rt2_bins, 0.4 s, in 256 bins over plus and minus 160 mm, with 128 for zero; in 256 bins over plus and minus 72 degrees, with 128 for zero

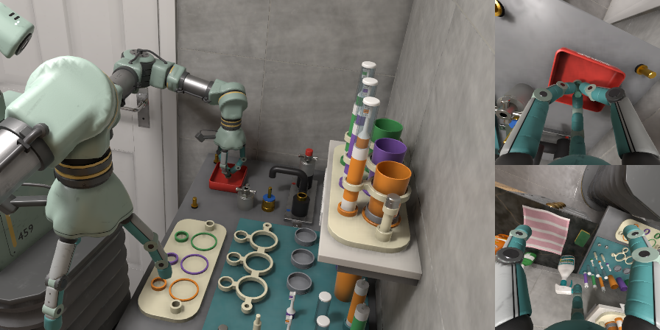R 360 -162 396, 0 0 -100, 0 100 0, 142, tips 0 -82 147, 71 41 147, -71 41 147. L 208 629 51, 0 0 -100, -88 48 0, 7, tips 0 12 146, 10 -5 146, -10 -6 146. Base. Camera 669 -507 841, -28 80 -53, 93 37 7

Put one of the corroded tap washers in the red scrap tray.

0 128 128 128 128 128 128 0 128 128 128 128 128 128 128 128 128 128 128 121 128 128 128 240 128 136 131 137 123 133 118 122 133 128 128 128
